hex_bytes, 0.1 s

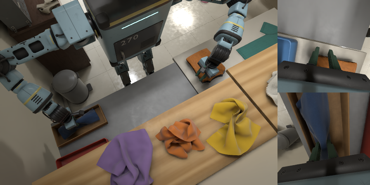R -430 983 212, 0 100 -1, 47 -1 -88, 21. L 312 938 471, -24 97 -11, -47 -1 88, 28. Base. Camera 1045, -5 93 37, 100 6 0

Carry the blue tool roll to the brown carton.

7FB80C812800800800DB1800800800800800800BE6800800800
